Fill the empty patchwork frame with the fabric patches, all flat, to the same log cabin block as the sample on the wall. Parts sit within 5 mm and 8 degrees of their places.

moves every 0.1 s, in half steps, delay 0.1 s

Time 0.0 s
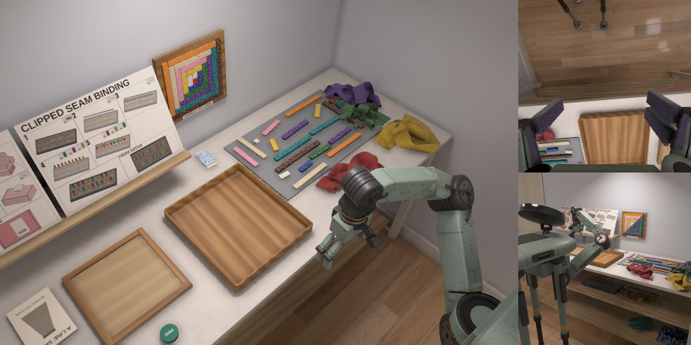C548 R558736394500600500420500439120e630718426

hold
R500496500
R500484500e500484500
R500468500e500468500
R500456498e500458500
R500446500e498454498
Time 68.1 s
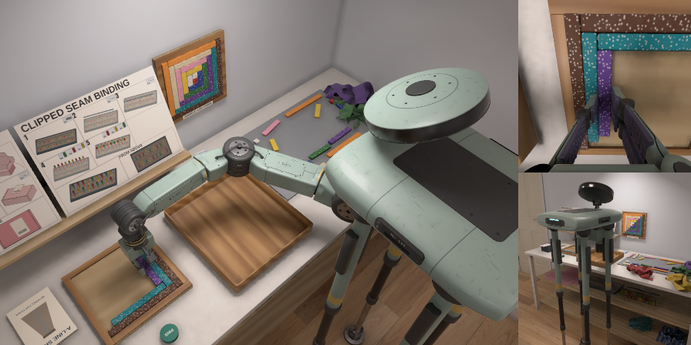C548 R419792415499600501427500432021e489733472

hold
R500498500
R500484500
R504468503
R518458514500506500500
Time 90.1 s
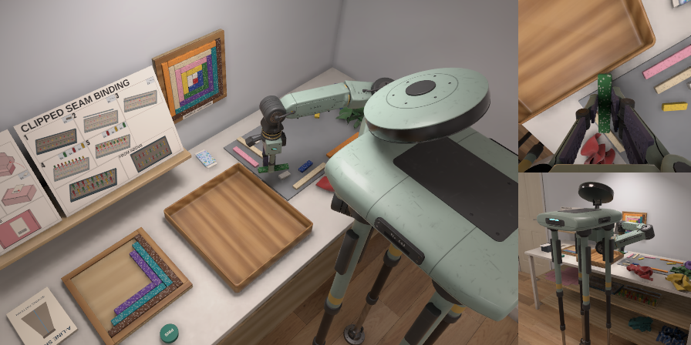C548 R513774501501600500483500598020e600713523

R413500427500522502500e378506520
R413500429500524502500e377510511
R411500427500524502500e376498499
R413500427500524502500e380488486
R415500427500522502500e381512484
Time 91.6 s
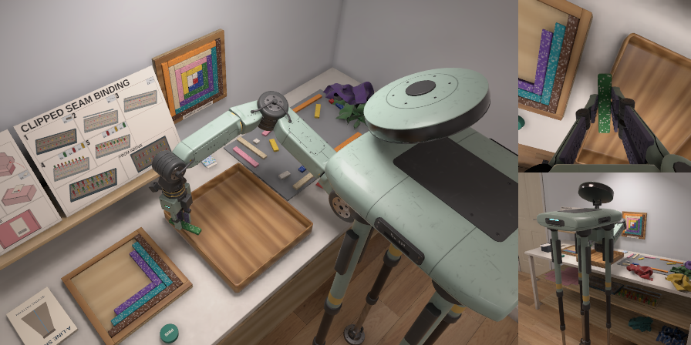C548 R443774441501600500546499589020e511713500

R413506429499524504500
R415514429500524502500
R421536437502522502500
R428554444502522502500
R443558458499520504500
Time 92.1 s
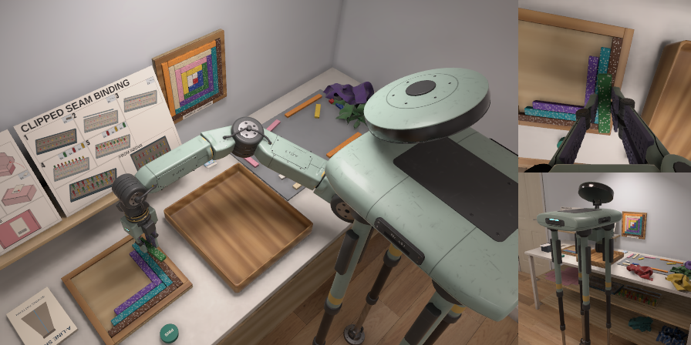C548 R421778421501600500564499577020e493718474

R461550472499516504500
R477532485500512502500
R487516495
hold
hold
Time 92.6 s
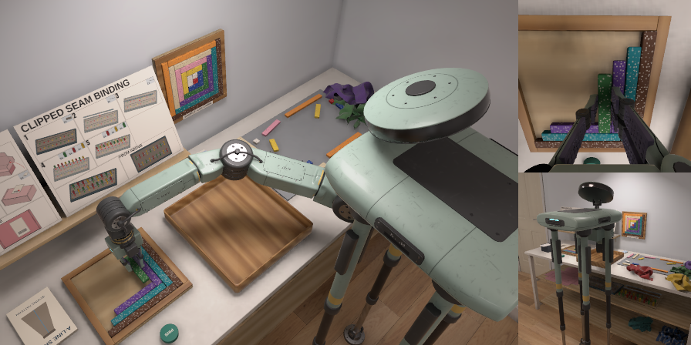C548 R411789414501600500574500568020e488726462

hold
hold
R500508500
R502514502
R502516500
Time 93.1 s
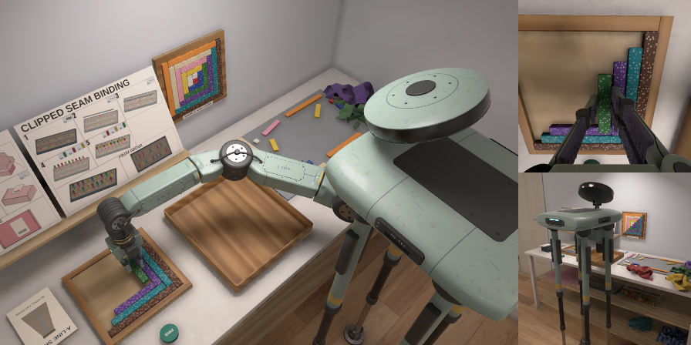C548 R411790414500600500573500568020e488726462

R502512500
R506508499
R510504500
hold
R502500500
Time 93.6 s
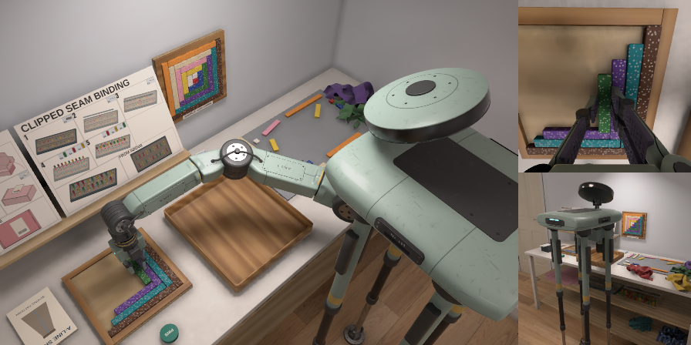C548 R413792414500600500573500568020e488727464

hold
hold
R500500500500500500510
R500500500500500500509
hold
hold
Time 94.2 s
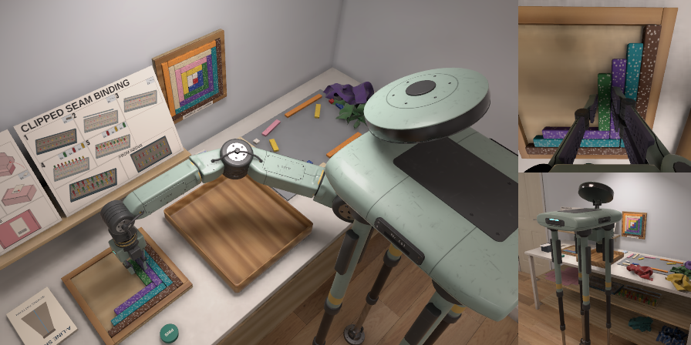C548 R413792414500600500573500568026e488727464

R500492500
R500476500
R509462508500502500497
R524454521
R541450541
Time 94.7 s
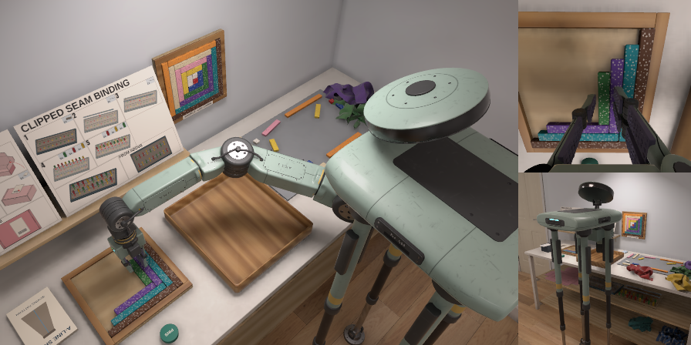C548 R414788415500600500574500568027e489725465

R558446557
R570456567500502498500
R577472573
R580490576
R582498578500502498500e563500591
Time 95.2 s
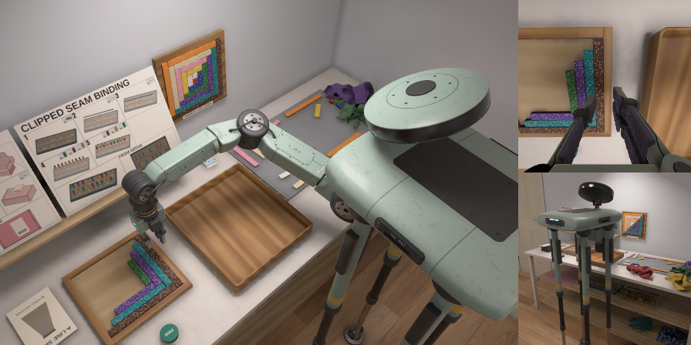C548 R429776430500600500575500567027e500714485

R582500578e563518589
R582500578501502496500e571512582
R580500576e574500568
R582500576503502496500e581496564
R582502578e586498559
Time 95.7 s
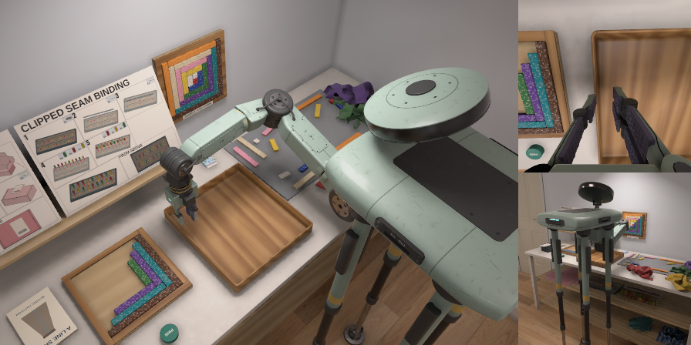C548 R451776451500600501576499566027e520714509

R580502578501502496500e590496551
R578500577e593498546
R580500578501500496500e594500540
R580500576501500496500e597502534
R580500576503502496500e600504529
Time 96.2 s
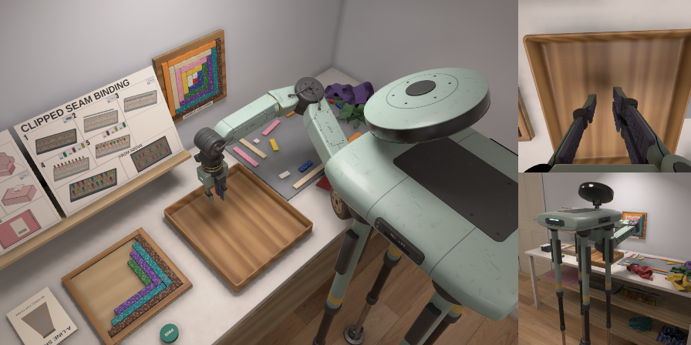C548 R473776472502600502576497564027e545714523

R580500578503502496500
R580500578501502496500
R580502578501502496500
R582500578503502496500
R580500576503502495500
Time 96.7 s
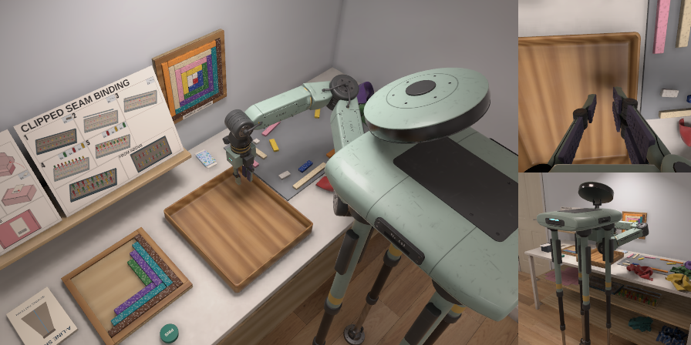C548 R494776493504600503577495563027e574716528

R580500578
R580500578503502496500e598500479
R582500578
R582500578503502496500
R578500575
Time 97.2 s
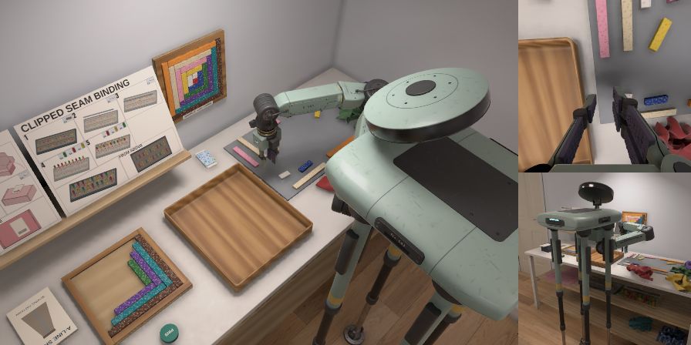C548 R516776514506600505578492562027e602717524

R580500578503502496500
R580500576
R580500578503502496500
R580500578503502496500
R580500578503502496500
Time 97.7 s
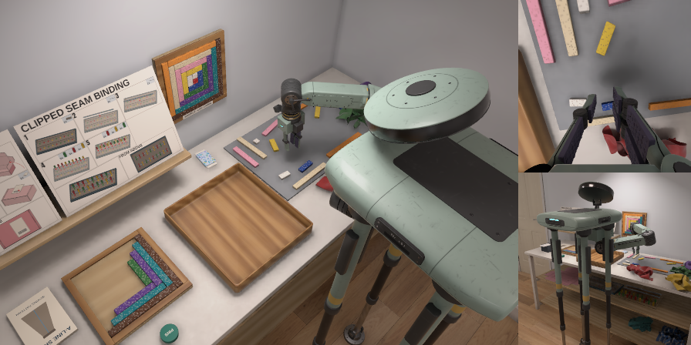C548 R538776534508599506579490560027e622721516

R578500575503500496500
R582500578503502496500
R578500575
R578500577503502496500
R580500578e517510487
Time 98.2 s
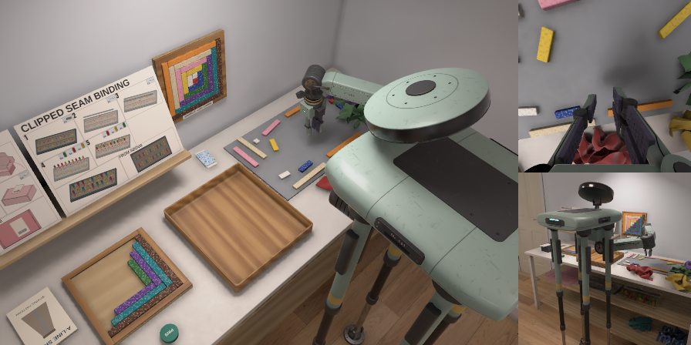C548 R560776555510599508580487559027e633723508

R580500578e514512491
R580500578502502498500e509510494
R578500575503502496500
R576500575
R578502577504502499500
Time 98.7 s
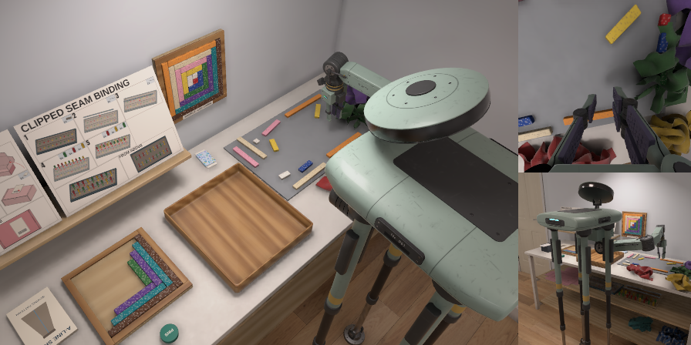C548 R582776576512599508580485558027e636726506

R578510579504502499500
R574524575
R571540570503500496500
R561546560503502496500
R547546549
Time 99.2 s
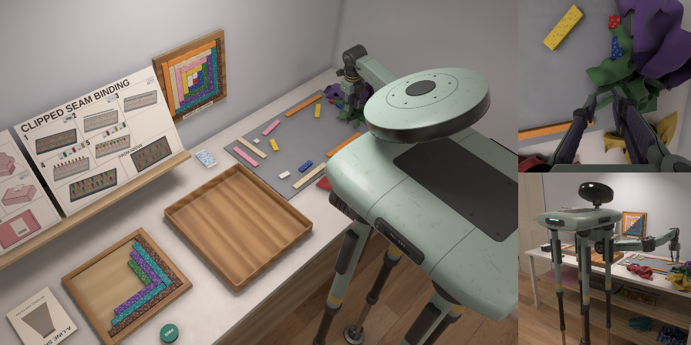C548 R603781596513599509581484557027e633729509

R528532530
R515520517
R505508507
hold
R498500502
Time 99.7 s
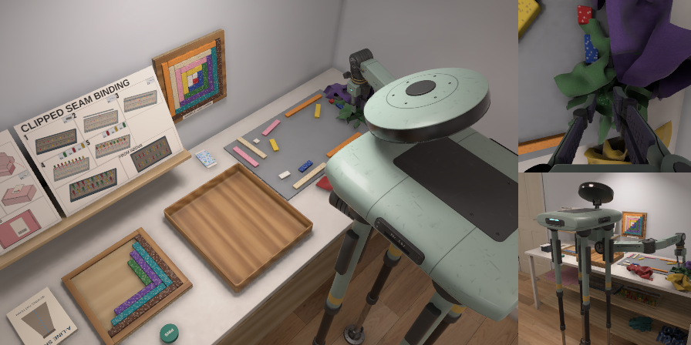C548 R611789603514599509581483556027e631733512

hold
hold
R502516502
R504532503500498500500
R504536503
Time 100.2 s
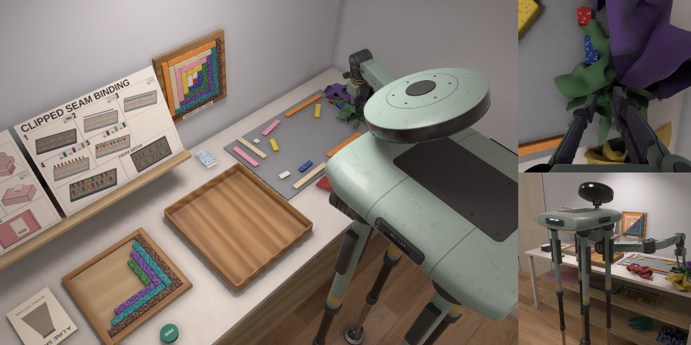C548 R611790604514598510581483556027e631734512

R502528500
R500516500
R498506500
R495502497499500504500
R491500494496500507500
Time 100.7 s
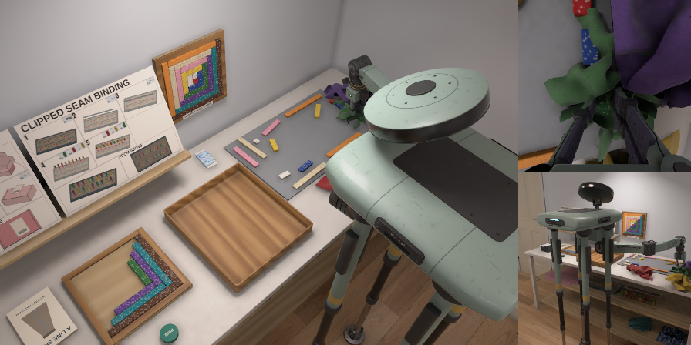C548 R611796604514598510581483557027e631737512

R486498489492500511500
R480498486491500513500
R480500486491500514500
R484500489491500513500
R487500491492500509500
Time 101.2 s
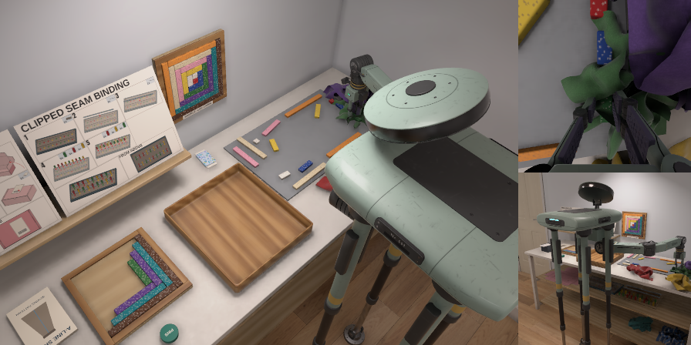C548 R607796601504600504582494557027e631738512

R491500494495500505500
hold
hold
R500500500500500500484
hold
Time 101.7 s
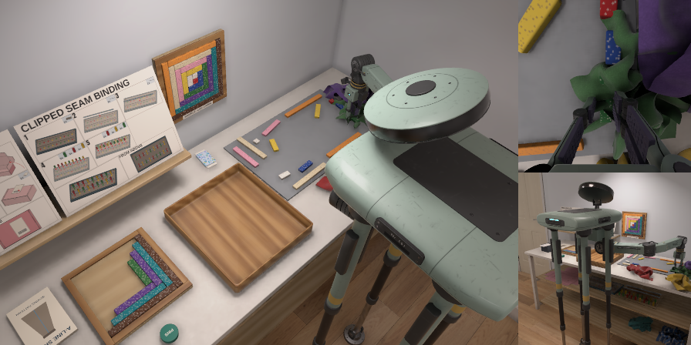C548 R605796600500600500582500557027e630739513

hold
hold
hold
hold
hold
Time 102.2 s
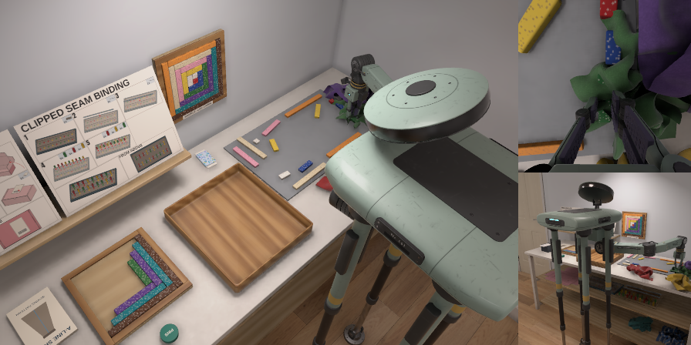C548 R605796600500600500582500557021e630739513

hold
R500478500
R496456497
R486444487500494500500
R473444472500490500500
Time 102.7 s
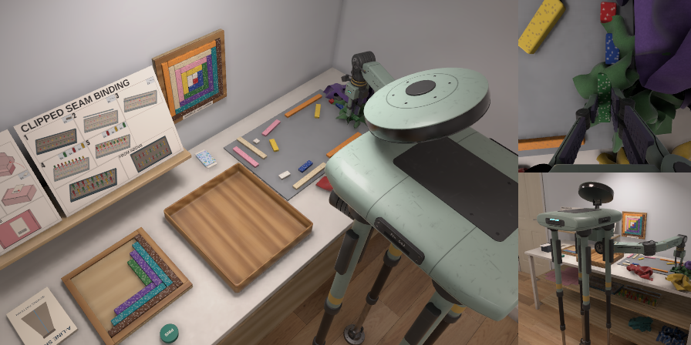C548 R605791600500600500582500557020e630737513

R458438457500486500500
R447434442498482502500
R436450432498482502500e518486481
R428472424498482502500e521496480
R423488419498482500500
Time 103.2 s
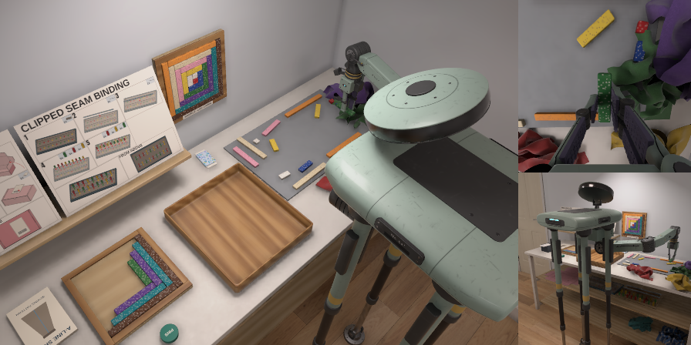C548 R593775587500600501573499568020e635730508

R423496419498482500500
R423500419498482502500
R422502421498480502500
R419502418498480502500
R421500418498482502500
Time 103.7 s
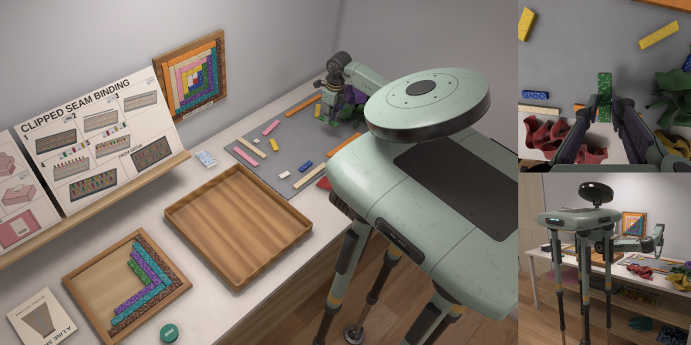C548 R572774565501600501560499580020e638728505

R421500416498482502500
R424500421498482502500
R422500421498482502500
R421500418498480502500
R421502418500480500500
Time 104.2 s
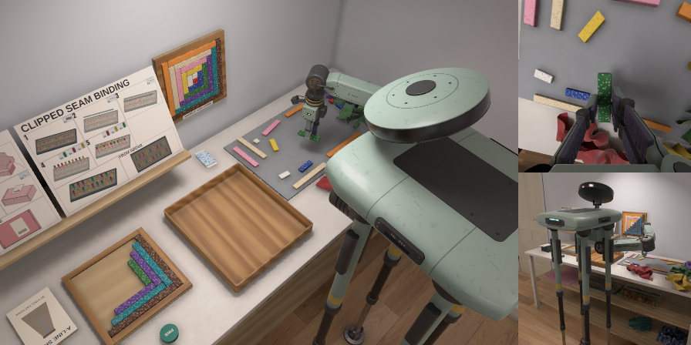C548 R552774543500600500546500589020e634727508

R422502421500482500500
R422500421498482502500e445494538
R422500421498482502500e441494539
R421500418498482502500e433490539
R421500418500482502500e421482537
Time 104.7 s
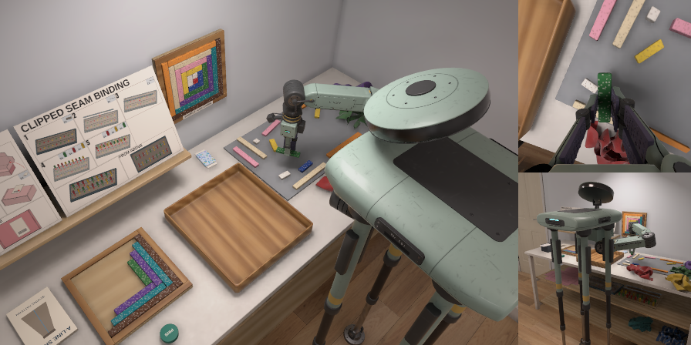C548 R531774521500600500530500595020e620723517

R421500418500480500500e413482537
R425500419498480500500
R425500419498482502500
R422500421500482502500
R422500421500482502500
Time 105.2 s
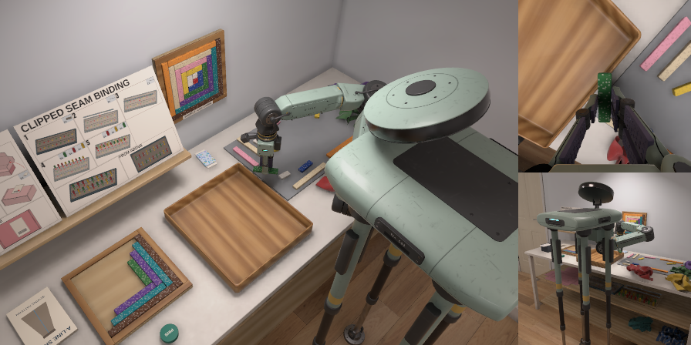C548 R510774499501600500513500599020e596718526

R422500421500482502500
R423500419498482502500
R423498419500482502500
R423500419500482502500
R424500421500482500500
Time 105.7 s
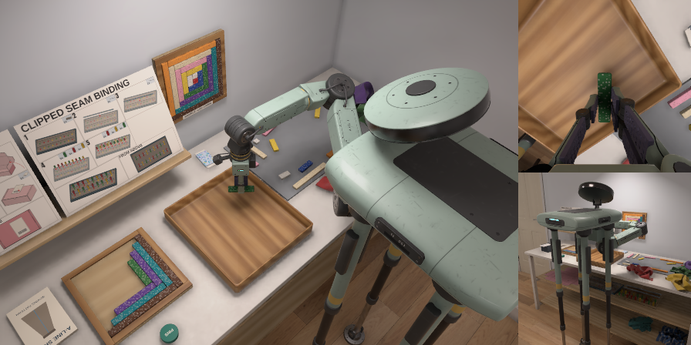C548 R489774477500600500495500600020e564713527

R422500421500482502500
R423500419500482502500e390506461
R422500421500482502500
R422500421500482502500
R422498421500480502500
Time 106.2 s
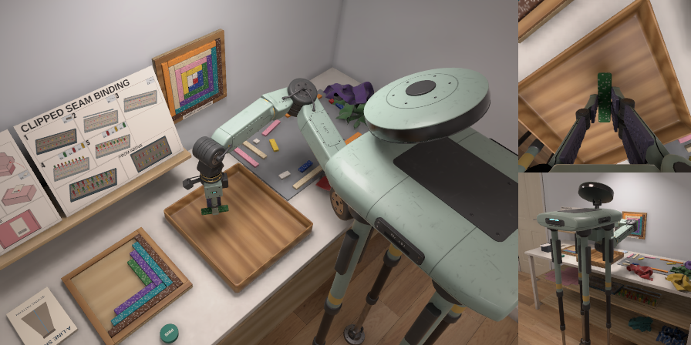C548 R468774455501600500479500598020e534713517

R422500421500480502500
R422500421500482502500
R424500421500482502500
R424500423500482502500
R420500420500482502500
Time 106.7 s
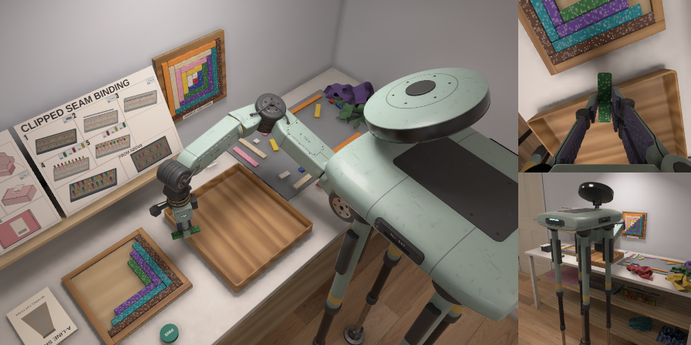C548 R448774433501600500462500592020e510714499

R422500423500482502500
R422502421500482502500
R422508421500482502500
R422516423499480504500
R429536430499480504500
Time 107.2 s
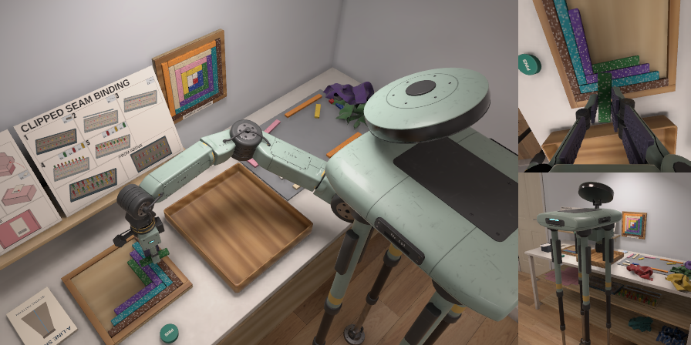C548 R427775411502600500447501584020e492719472

R437554438499482504500
R450558455500486502500
R462552468500488502500
R479532485502492502500
R489518494500494502500
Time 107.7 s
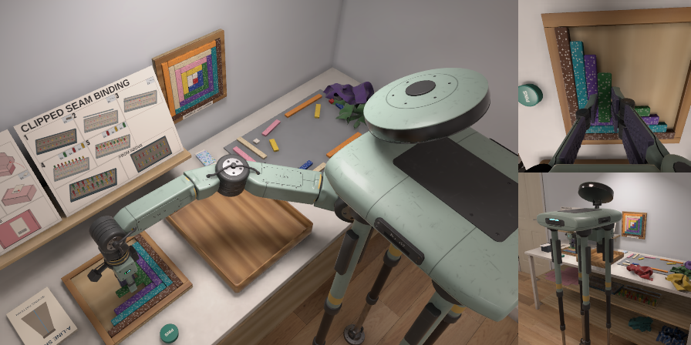C548 R412787395501600500434501575020e485729448

R494506501500498502500
hold
hold
hold
R500508500
R500514500
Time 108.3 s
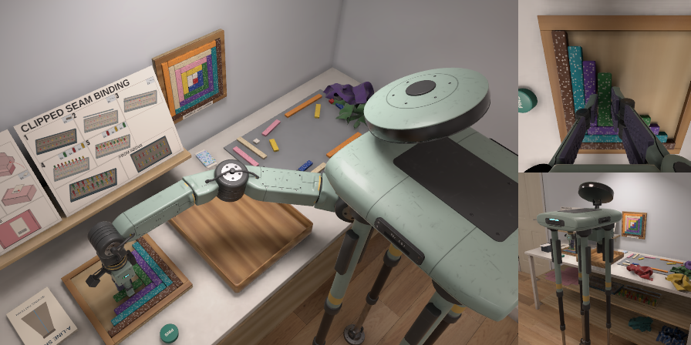C548 R411789394500600500432500574020e485731446

R500516500
R502512500
R506508501
R510504500
hold
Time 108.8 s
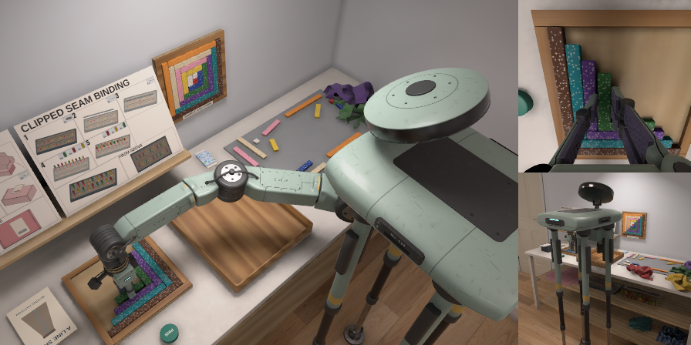C548 R411792394500600500432500574020e485732447

R502500500
hold
hold
R500500500500500500510
R500500500500500500508
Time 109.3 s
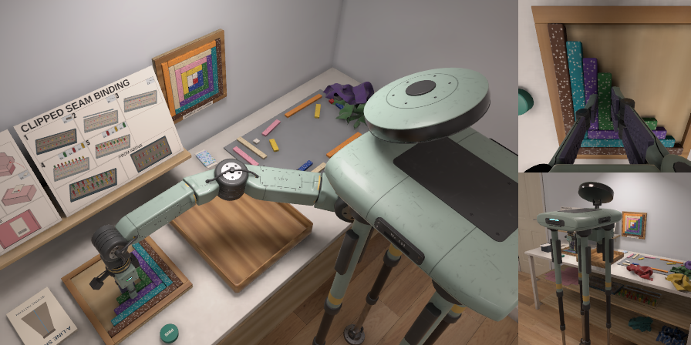C548 R412792394500600500432500574021e485732449

hold
hold
R500492500
R500476500
R506462509
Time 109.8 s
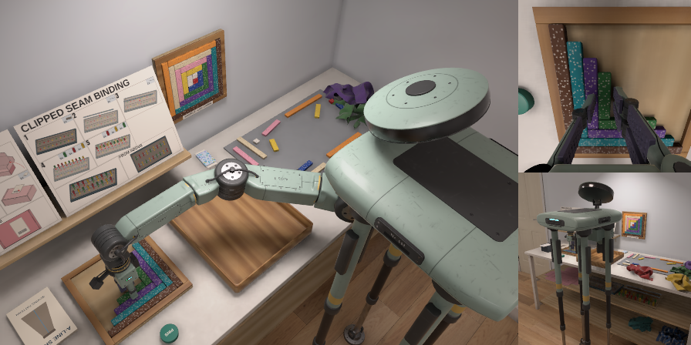C548 R412791394500600500432500574029e485732448

R519454526
R535450548
R549444569500498500500
R559454582
R566474587
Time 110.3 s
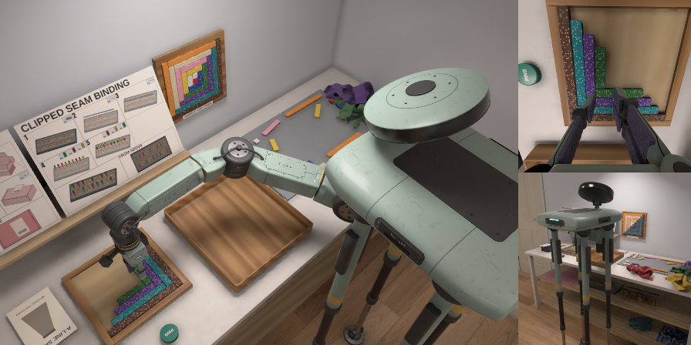C548 R420778406499600500432499573029e488724462

R570490588
R573498591
R575498591500498498500
R576500589
R576500587
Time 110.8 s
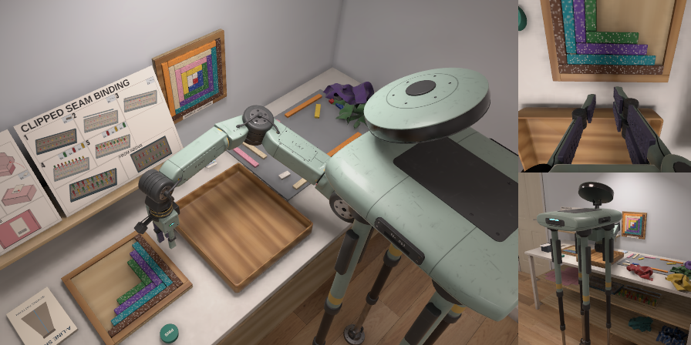C548 R439776430498600500431499573029e502718491

R576502585499498496500
R577502583
R581502584
R581500582
R581500582500498498500
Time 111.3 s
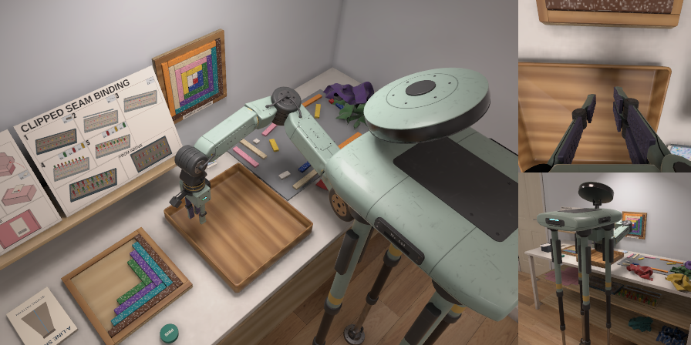C548 R460776452499600500431500572029e524717513

R580500578e596510550
R586500579e606514548
R584500577
R586500579500498498500
R585502575
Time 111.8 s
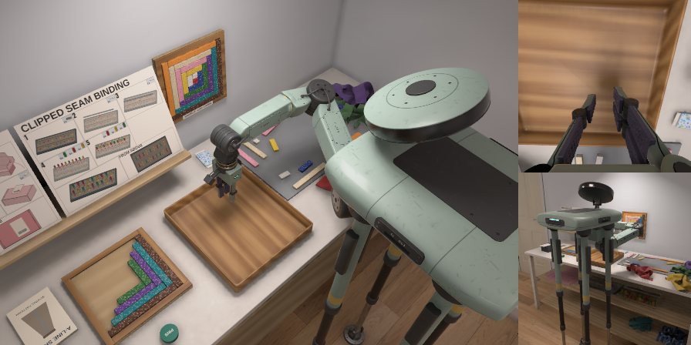C548 R483776474499600500430500571029e553719527

R587502573
R587500573
R587500571500498498500
R589500572
R591500572
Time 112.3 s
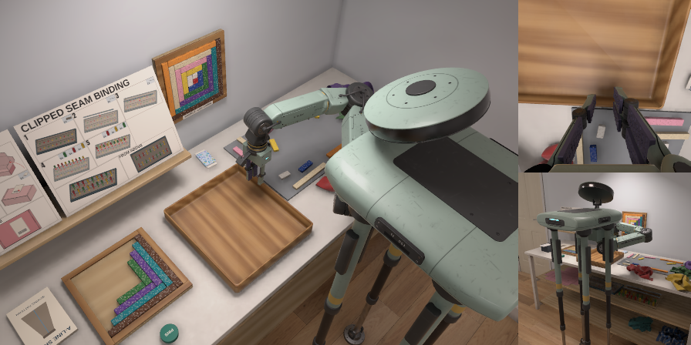C548 R506776493499600500429500570029e585724530

R588500569
R592500570e615512458
R590502568500498498500e611494447
R593506566e602504443
R591518566
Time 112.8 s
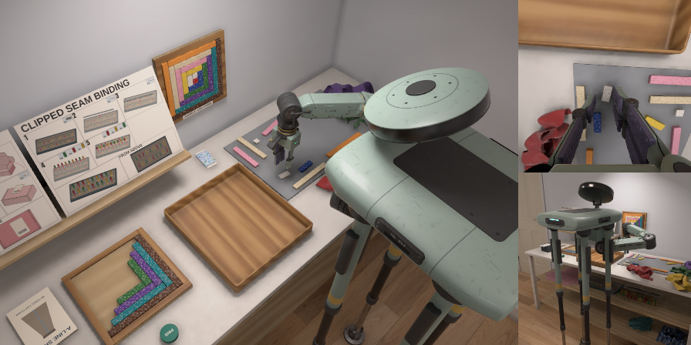C548 R531776512500600500428500570029e617728520

R584538560
R571550551500498500500
R554550538
R534538525
R518520514502500498500
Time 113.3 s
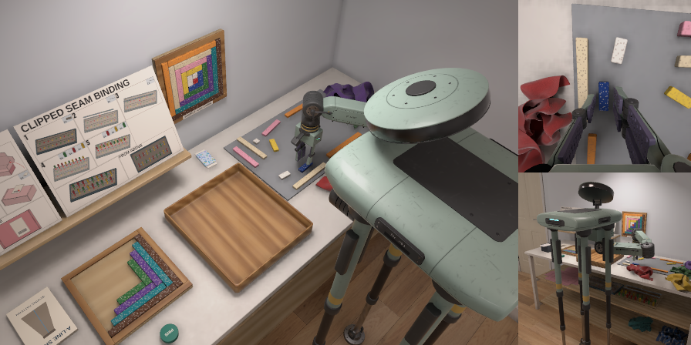C548 R550787525499600499427500569029e637738507

R507508506
R502502500
hold
hold
R500520500
R500536500
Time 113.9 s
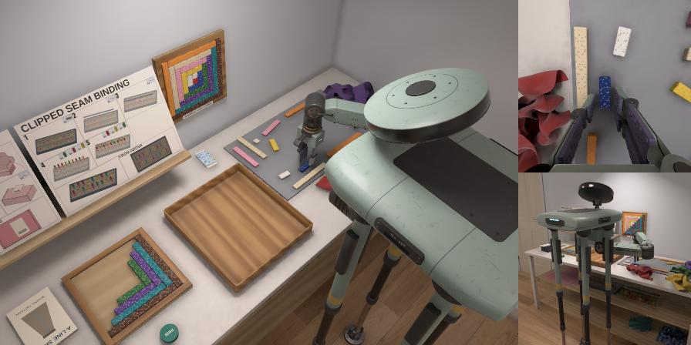C548 R551789526500600500427500569029e639740506

R500534500
R500522500
R500510500
R500504500
hold
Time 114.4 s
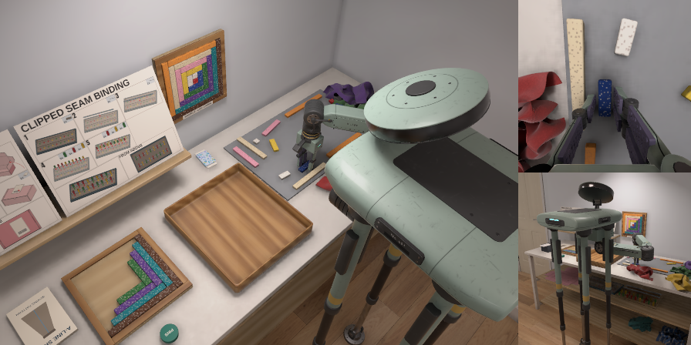C548 R551795526500600500427500569029e639743506

R500500500500500500482
hold
hold
hold
hold
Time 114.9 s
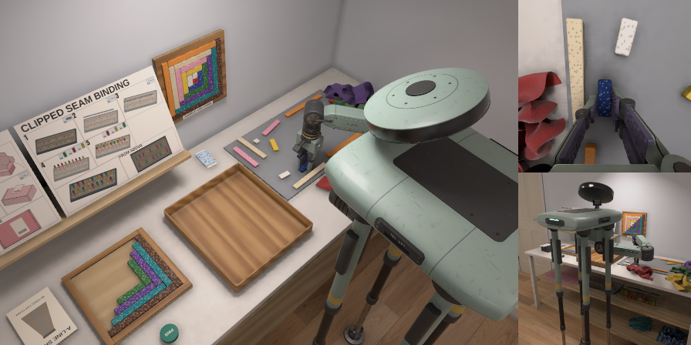C548 R551796526500600500427500569021e639743506

hold
hold
hold
hold
hold
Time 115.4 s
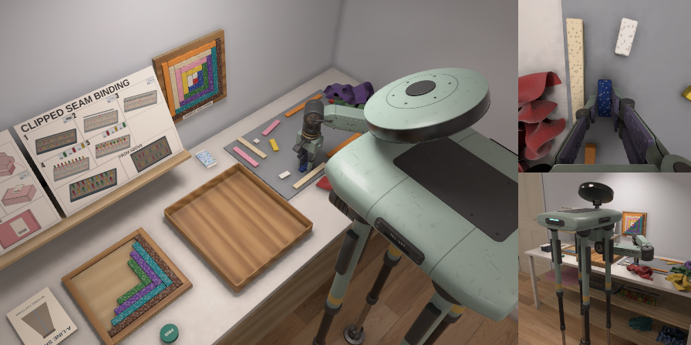C548 R551796526500600500427500569020e639743506

R500480500
R496458497
R484446489500506500500
R468444479500514500500
R450438465500520500500
